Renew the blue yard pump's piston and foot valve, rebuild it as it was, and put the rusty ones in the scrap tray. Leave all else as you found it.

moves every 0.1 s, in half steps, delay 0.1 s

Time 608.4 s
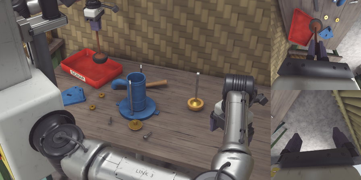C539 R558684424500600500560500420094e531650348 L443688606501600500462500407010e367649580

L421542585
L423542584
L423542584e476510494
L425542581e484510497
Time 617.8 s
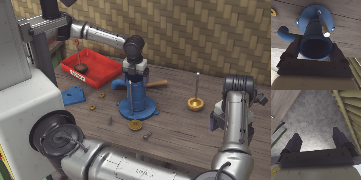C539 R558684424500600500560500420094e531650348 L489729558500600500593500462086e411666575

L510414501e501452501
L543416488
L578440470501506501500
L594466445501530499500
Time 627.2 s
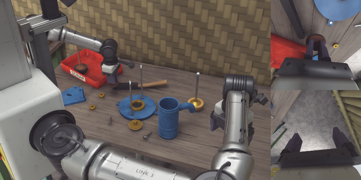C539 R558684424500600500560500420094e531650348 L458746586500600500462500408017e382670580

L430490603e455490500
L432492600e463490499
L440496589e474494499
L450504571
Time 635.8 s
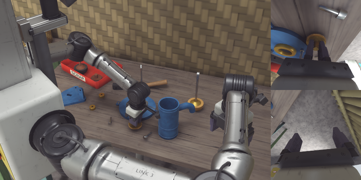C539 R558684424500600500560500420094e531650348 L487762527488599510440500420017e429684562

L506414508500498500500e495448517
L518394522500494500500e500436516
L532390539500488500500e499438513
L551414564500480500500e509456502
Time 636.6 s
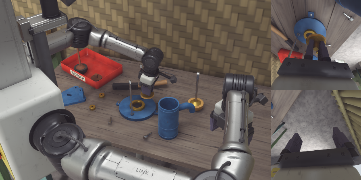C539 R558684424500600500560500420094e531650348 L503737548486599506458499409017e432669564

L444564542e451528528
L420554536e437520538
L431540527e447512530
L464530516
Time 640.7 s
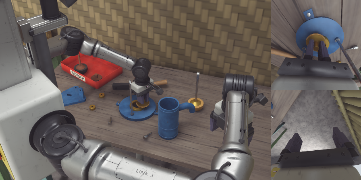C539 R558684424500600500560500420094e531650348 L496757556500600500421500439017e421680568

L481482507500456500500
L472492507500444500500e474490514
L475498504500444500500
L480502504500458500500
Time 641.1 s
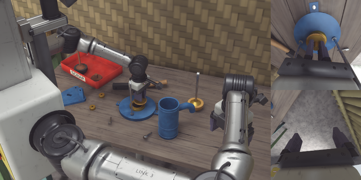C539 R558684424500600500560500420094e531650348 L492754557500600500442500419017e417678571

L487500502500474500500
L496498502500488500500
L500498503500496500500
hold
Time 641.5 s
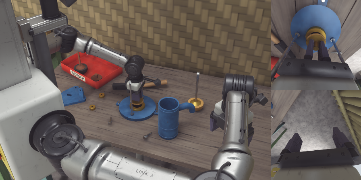C539 R558684424500600500560500420094e531650348 L489754558500600500462500408017e414678572

L500498500
L500500500
L500510500
L501518499
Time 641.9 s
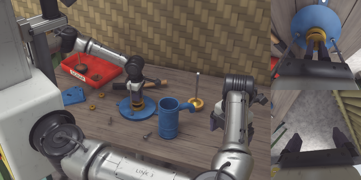C539 R558684424500600500560500420094e531650348 L489755558500600500462500407017e414679572

L501522499
L500522500
L499514501
hold
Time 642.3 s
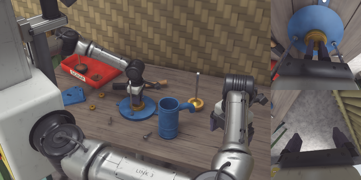C539 R558684424500600500560500420094e531650348 L489760558500600500462500407017e415681571

L501498501
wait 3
L500500500499500501516
hold
L500500500500500500500
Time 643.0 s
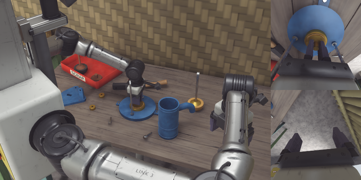C539 R558684424500600500560500420094e531650348 L489760558500600500462500407017e415682571

hold
hold
hold
hold
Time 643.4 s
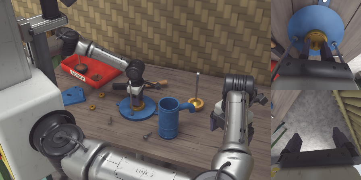C539 R558684424500600500560500420094e531650348 L489760558500600500462500408033e415682571

hold
L500488500
L503472500
L518454495
L537444485e527470494
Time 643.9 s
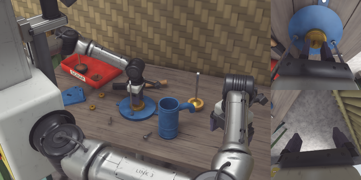C539 R558684424500600500560500420094e531650348 L489757558500600500462500407033e415680571

L569448470500504500500e558474477
L590454459500512500540e581484460
L575432452500530500540e563470468
L544408448500546500540e539452484
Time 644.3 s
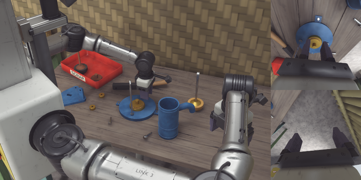C539 R558684424500600500560500420094e531650348 L503746552500600500458500409033e426675566

L534412431500552500540e536454481
L541432411500552500540e552466466
L550446395500550500540e560474454
L550458395500548500535e559480448
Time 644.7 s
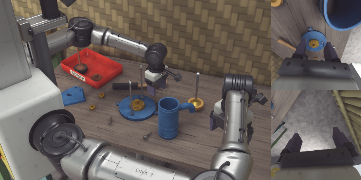C539 R558684424500600500561500420094e531650348 L513728537500600500428500431059e436666561

L541472411500544500500
L530490433500536500500
L516510464500522500500
L505524488
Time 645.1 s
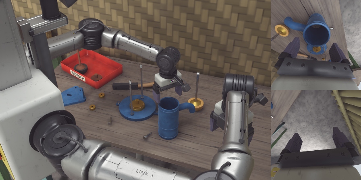C539 R558684424500600500560500420094e531650348 L522721517500600500409500458094e448664550

L500518500
hold
hold
L499508501
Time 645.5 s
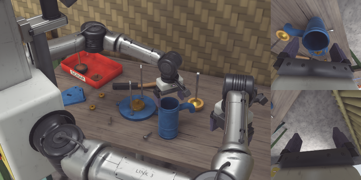C539 R558684424500600500561500420094e531650348 L523724516500600500408500461094e449666549

L499518501
L499530501
L500536500
L500532500
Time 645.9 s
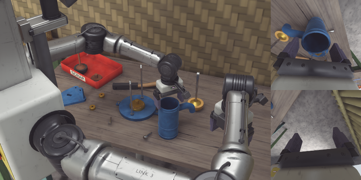C539 R558684424500600500560500420094e531650348 L523728516500600500408500461094e449668549

L500522500
L500512500
hold
hold
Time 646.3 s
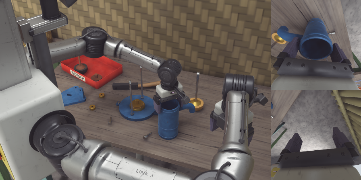C539 R558684424500600500560500420094e531650348 L523733516500600500408500461094e449671548

L500498500500500500482
hold
hold
hold
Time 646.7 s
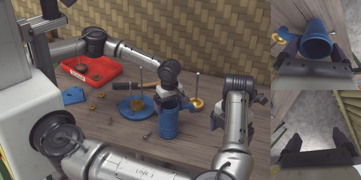C539 R558684424500600500560500420094e531650348 L523733516500600500408500461093e449671548

hold
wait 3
L500490500
L500476500500496500500e500482503
L500456503500472500500e496472507
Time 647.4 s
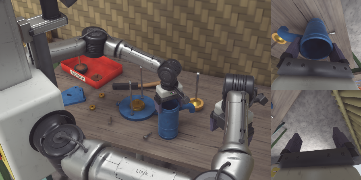C539 R558684424500600500560500420094e531650348 L522733516500600500408500461086e449671548

L503440511501446496500e494466513
L500428524502426494500e484462524
L493432532501412496500e483466525
L485448541501406499500e475476528
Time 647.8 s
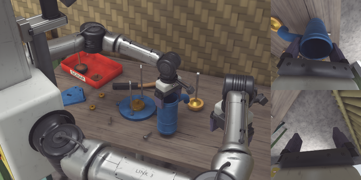C539 R558684424500600500560500420094e531650348 L521724518499600499429499430086e447666550

Re499496499 L480460547501406499500e471478530
L479468554501406499500e468474533
L478470558503406500500e468482530
L475474561503406500500e464482532
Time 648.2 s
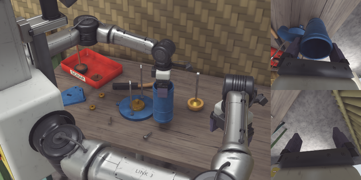C539 R558684424500600500560500420094e531650348 L517717527500600498494498400086e441661557

L474478562503406500500e462484531
L471482565501406501500e461494529
L467480570501406501500e457486531
L453486571501416501500e447488536
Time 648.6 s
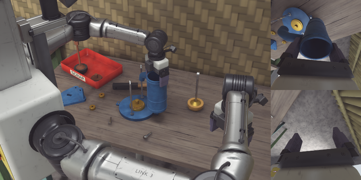C539 R558684424500600500560500420094e531649348 L511714541501600499563499422086e432660564

L435490570501434501500e432494541
L418494559502462504500e420494542
L419500543e424496534
L446522524500500503500e453508520
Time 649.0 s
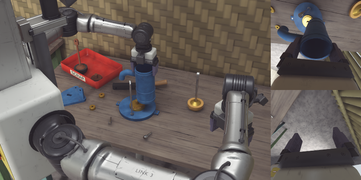C539 R558684424500600500560500420094e531649348 L497713555501600499592499462086e417659573

L478540510e481518507
L499536501e504516498
L501522501501500501500e504508498
L500504503e504504498
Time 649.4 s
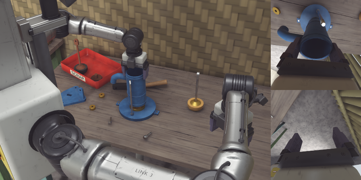C539 R558684424500600500560500420094e531649348 L489722558501600499593498462086e410663576

Le504500498
Le507494498
L504490501500500503500
hold
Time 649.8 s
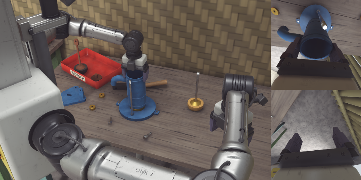C539 R558684424500600500561500420094e531649348 L489724558501600499593498462086e410664576

L500492503502500504500
L500500503
L502510504502500504500
L503514503
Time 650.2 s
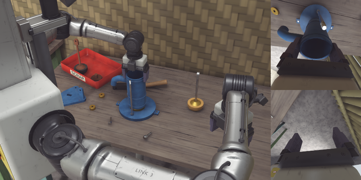C539 R558684424500600500560500420094e531649348 L489725558500600499593499462086e410664575

L501512501502498504500
L500504503
hold
hold
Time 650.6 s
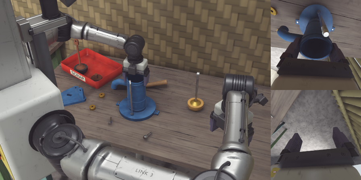C539 R558684424500600500560500420094e531649348 L489729558499600499593501463086e411667575

hold
L501500501500500500510
L500500503500500500508
hold
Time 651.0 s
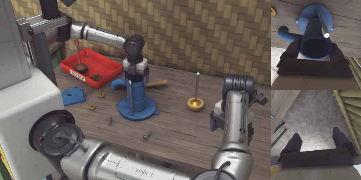C539 R558684424500600500561500420094e531649348 L489729558500600499593500463086e411667575

L500502500
hold
hold
hold
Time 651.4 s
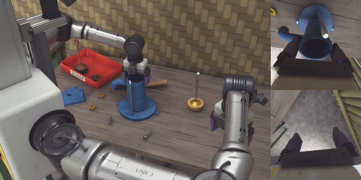C539 R558684424500600500560500420094e531649348 L489729558499600499593500463094e411667575

hold
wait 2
L500486500e499486501
L500470500e497476503
L501450501
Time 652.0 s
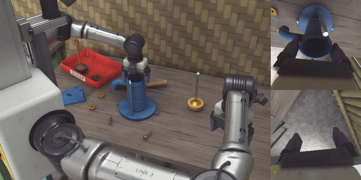C539 R558684424500600500560500420094e531649348 L489727558500600499593500463094e411666575

L500436500
L500444500
L500464500
L500482500
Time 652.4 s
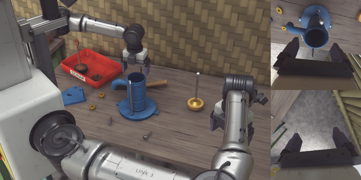C539 R558684424500600500560500420094e531650348 L489716558500600499593500463094e410660576

hold
hold
hold
B501501496
B504502483
